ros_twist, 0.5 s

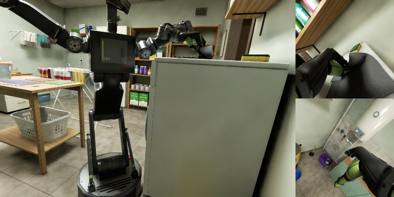R 335 -330 1435, 23 -7 -97, 91 -33 24, 96, tips 15 -12 123, 21 106 124, 4 106 125, -13 107 122, -28 104 102. L 452 362 1215, 38 49 -78, -49 -62 -62, 0, tips 16 -37 126, 22 -53 126, 4 -51 126, -13 -48 121, -28 -49 109. Camera 1027 -208 1135, -87 43 -24, 43 90 6

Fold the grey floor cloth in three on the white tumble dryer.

right_twist: {linear: {x: 0.000, y: -0.001, z: 0.000}, angular: {x: 0.00, y: 0.00, z: 0.00}}
right_gripper: {position: 0.096}
right_thumb: {thumb_x: 0.000, thumb_y: 0.000, thumb_z: 0.000}
right_index: {index_x: 0.000, index_y: 0.000, index_z: 0.000}
right_middle: {middle_x: 0.000, middle_y: 0.000, middle_z: 0.000}
right_ring: {ring_x: 0.000, ring_y: 0.000, ring_z: 0.000}
right_little: {little_x: 0.000, little_y: 0.000, little_z: 0.000}
left_twist: {linear: {x: 0.005, y: 0.000, z: -0.007}, angular: {x: 0.04, y: -0.07, z: -0.21}}
left_gripper: {position: 0.000}
left_thumb: {thumb_x: 0.000, thumb_y: 0.000, thumb_z: 0.000}
left_index: {index_x: 0.000, index_y: 0.000, index_z: 0.000}
left_middle: {middle_x: 0.000, middle_y: 0.000, middle_z: 0.000}
left_ring: {ring_x: 0.000, ring_y: 0.000, ring_z: 0.000}
left_little: {little_x: 0.000, little_y: 0.000, little_z: 0.000}
